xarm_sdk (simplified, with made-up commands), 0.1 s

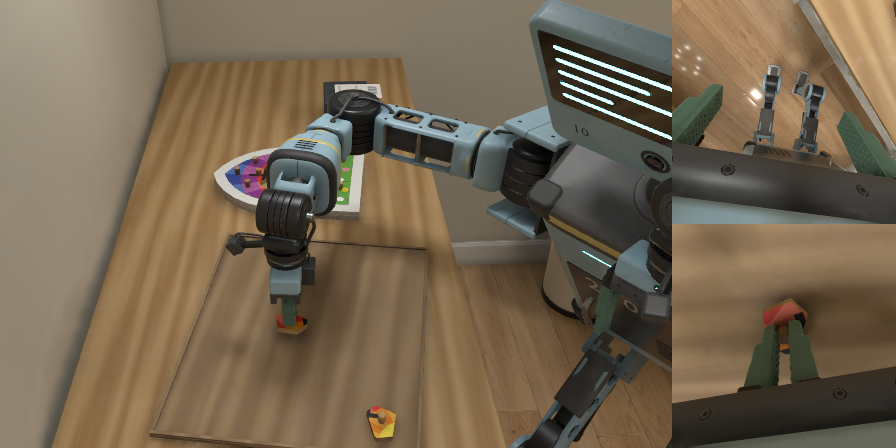R 473 -416 50, 0 0 -100, -67 -74 0, 11. L 350 107 289, 0 0 -100, 0 -100 0, 110. Base. Camera 1004 322 915, -52 -61 -60, -76 66 -1
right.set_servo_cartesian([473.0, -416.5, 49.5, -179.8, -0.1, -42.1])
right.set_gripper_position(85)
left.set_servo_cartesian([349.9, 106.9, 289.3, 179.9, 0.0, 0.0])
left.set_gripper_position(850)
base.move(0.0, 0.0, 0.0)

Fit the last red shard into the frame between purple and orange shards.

right.set_servo_cartesian([466.0, -427.6, 71.5, -179.8, -0.1, -37.1])
right.set_gripper_position(52)
left.set_servo_cartesian([349.7, 107.0, 289.3, 179.9, 0.0, 0.0])
